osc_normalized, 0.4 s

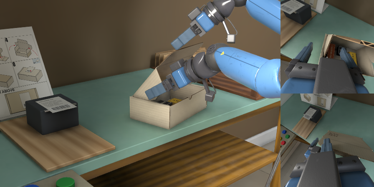R 465 51 249, 65 36 -67, 49 -87 0, 0. L 490 97 118, 84 7 -54, 12 -99 6, 94. Base. Camera -181 964 466, 62 -72 -32, -76 -65 0

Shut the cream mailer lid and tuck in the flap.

[0.000, 0.000, 0.000, 0.000, 0.000, 0.000, 1.00, -0.232, 0.001, 0.148, 0.009, 0.006, -0.013, -1.00, 0.000, 0.000, 0.000]
